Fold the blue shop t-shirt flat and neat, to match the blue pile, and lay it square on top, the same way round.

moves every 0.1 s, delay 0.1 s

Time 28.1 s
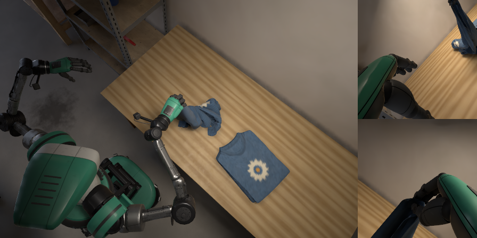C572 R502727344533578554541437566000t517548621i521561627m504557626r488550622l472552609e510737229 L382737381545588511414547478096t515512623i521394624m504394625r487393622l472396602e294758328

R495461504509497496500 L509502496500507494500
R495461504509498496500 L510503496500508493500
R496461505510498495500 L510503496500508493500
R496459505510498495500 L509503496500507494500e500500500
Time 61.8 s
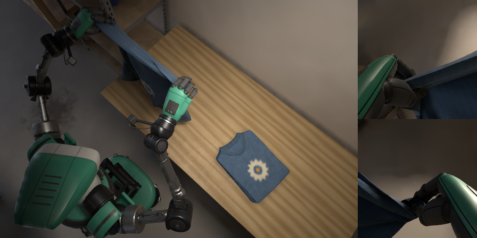C572 R509662331541550577522413544000t517549620i521562627m504557626r488549622l472552609e505719225 L441662393573549547458587473000t517461625i522448626m504453625r488453622l472451609e341726360

hold
hold
hold
hold
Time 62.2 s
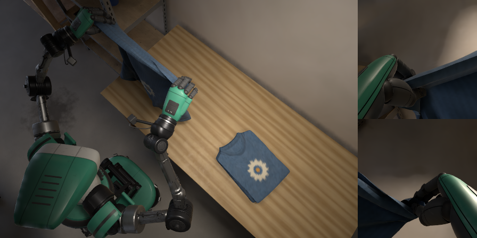C572 R509662331541550577522413544000t517549620i521562627m504557626r488549622l472552609e505719225 L441662393573549547458587473000t517461625i522448626m504453625r488453622l472451609e341726360

hold
hold
hold
hold
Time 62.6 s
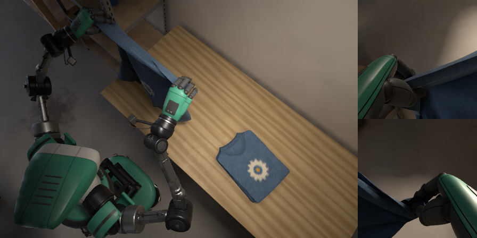C572 R509662331540550577522413544000t517549620i521562627m504557626r488549622l472552609e505719225 L441662393573549547458587473000t517461625i522448626m504453625r488453622l472451609e341726360

hold
hold
hold
hold
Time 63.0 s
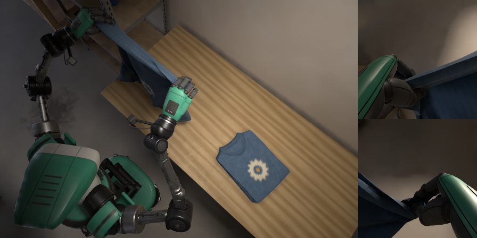C572 R509662331540550577522413544000t517549620i521562627m504557626r488549622l472552609e505719225 L441662393573549547458587473000t517461625i522448626m504453625r488453622l472451609e341726360

hold
hold
hold
hold
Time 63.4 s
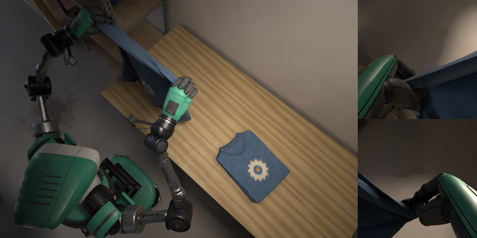C572 R509662331541550577522413544000t517549620i521562627m504557626r488549622l472552609e505719225 L441662393573549547458587473000t517461625i522448626m504453625r488453622l472451609e341726360

hold
hold
hold
hold
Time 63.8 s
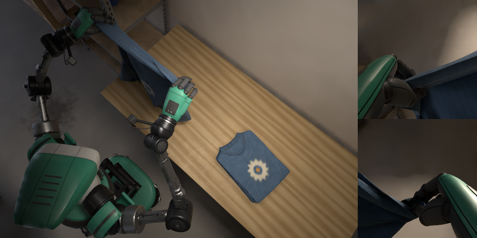C572 R509662331541550577522413544000t517549620i521562627m504557626r488549622l472552609e505719225 L441662393573549547458587473000t517461625i522448626m504453625r488453622l472451609e341726360

hold
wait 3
B504496506
B512489516
B520481527
